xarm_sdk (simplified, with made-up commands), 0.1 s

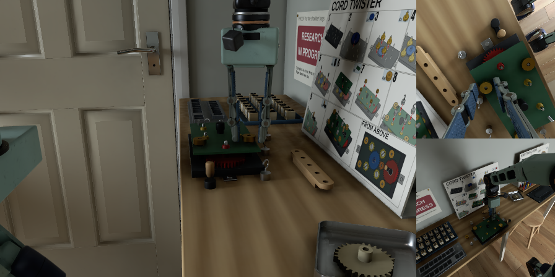R 525 46 67, 0 1 -100, -96 26 1, 34. Base. Camera 401 -610 261, 7 95 -30, 100 -8 -2
arm.set_servo_cartesian([524.6, 46.1, 66.6, 179.6, 0.6, -105.2])
arm.set_gripper_position(212)
base.move(0.0, 0.0, 0.0)

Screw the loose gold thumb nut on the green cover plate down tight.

arm.set_servo_cartesian([524.3, 46.2, 66.5, 179.6, 0.6, -77.2])
